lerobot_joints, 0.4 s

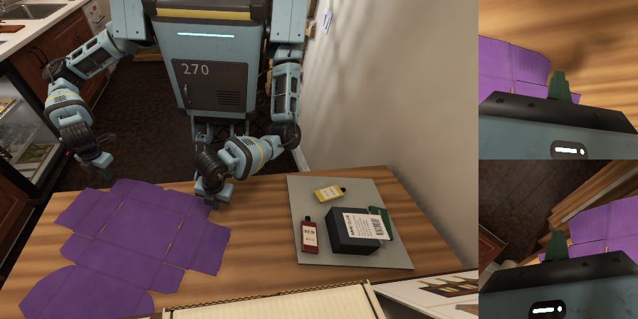R joints 41 63 -50 111 62 -85 52, 367 -364 851, -1 -1 -100, 21 98 -1, 0. L joints 50 7 -48 84 33 -106 37, 455 58 850, 0 0 -100, 20 98 0, 0. Torso joints 504. Base. Camera 819 153 1495, -67 -4 -74, -8 100 2
{"right_j1.pos": 40.8, "right_j2.pos": 62.8, "right_j3.pos": -49.6, "right_j4.pos": 110.6, "right_j5.pos": 62.1, "right_j6.pos": -84.5, "right_j7.pos": 52.1, "right_grip.pos": 0, "left_j1.pos": 49.6, "left_j2.pos": 7.3, "left_j3.pos": -47.5, "left_j4.pos": 84.5, "left_j5.pos": 33.3, "left_j6.pos": -105.7, "left_j7.pos": 36.8, "left_grip.pos": 0, "t1.pos": 503.8, "forward.pos": 0.0, "left.pos": 0.0, "turn_left.pos": 0.0}

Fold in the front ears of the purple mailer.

{"right_j1.pos": 40.3, "right_j2.pos": 60.7, "right_j3.pos": -50.7, "right_j4.pos": 108.9, "right_j5.pos": 60.0, "right_j6.pos": -84.1, "right_j7.pos": 52.3, "right_grip.pos": 0, "left_j1.pos": 48.9, "left_j2.pos": 6.9, "left_j3.pos": -48.1, "left_j4.pos": 82.7, "left_j5.pos": 32.5, "left_j6.pos": -103.6, "left_j7.pos": 36.3, "left_grip.pos": 0, "t1.pos": 503.7, "forward.pos": 0.0, "left.pos": 0.0, "turn_left.pos": 0.0}
